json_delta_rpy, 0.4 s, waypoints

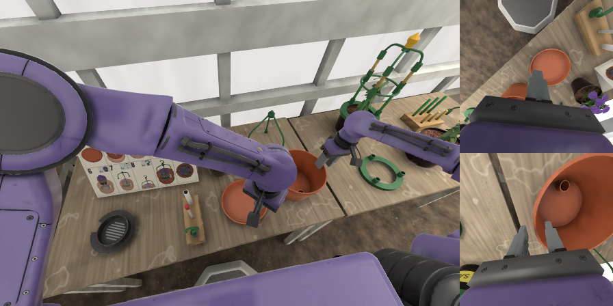R 448 -441 132, -1 13 -99, -7 99 13, 36. L 298 -129 223, 0 0 -100, 72 70 0, 0. Base. Head -10 54. Camera 122 -13 742, 58 -10 -81, -17 -99 0

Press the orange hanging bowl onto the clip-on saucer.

{"right": {"position": {"x": 0.1, "y": 4.7, "z": -38.4}, "rotation": {"roll": 0.5, "pitch": -0.2, "yaw": 0.0}}, "left": {"position": {"x": 0.2, "y": -0.1, "z": -0.1}}}
